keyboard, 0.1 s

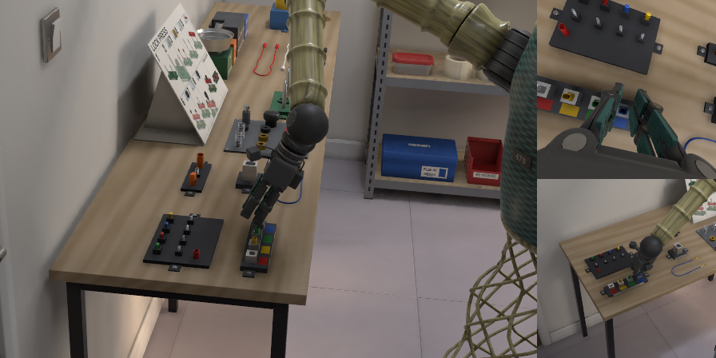R 15 905 1706, -43 90 5, 11 0 99, 22. Base. Camera 962, 2 44 90, 100 -5 0

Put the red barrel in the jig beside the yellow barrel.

> r5
